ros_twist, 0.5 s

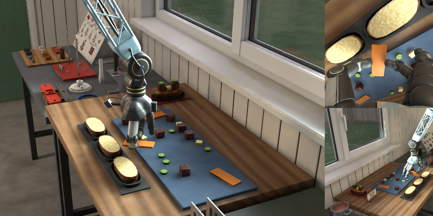R 706 -83 66, 1 2 -100, 63 78 2, 30, tips 0 -28 158, 30 103 173, 0 25 160, -30 95 176. Base. Camera 126 -1288 800, 44 79 -42, 87 -49 0

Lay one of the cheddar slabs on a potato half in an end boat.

twist: {linear: {x: -0.055, y: 0.256, z: 0.004}, angular: {x: 0.00, y: -0.01, z: -0.98}}
gripper: {position: 0.015}
thumb: {thumb_x: 0.000, thumb_y: 0.000, thumb_z: 0.000}
index: {index_x: 0.000, index_y: -0.002, index_z: 0.001}
middle: {middle_x: 0.000, middle_y: 0.000, middle_z: 0.000}
ring: {ring_x: 0.000, ring_y: 0.000, ring_z: 0.000}
cmd_vel: {linear: {x: 0.000, y: 0.000}, angular: {z: 0.000}}
